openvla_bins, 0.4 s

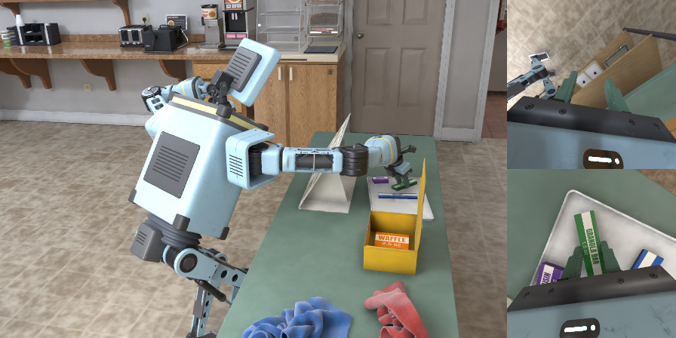R 616 58 2112, 42 71 56, 50 33 -80, 33. L -118 -192 2426, 26 86 44, 89 -39 24, 50. Base. Camera 952, -5 -91 -40

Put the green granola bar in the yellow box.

122 93 107 128 131 129 68 128 128 128 128 128 128 115 128 128 128
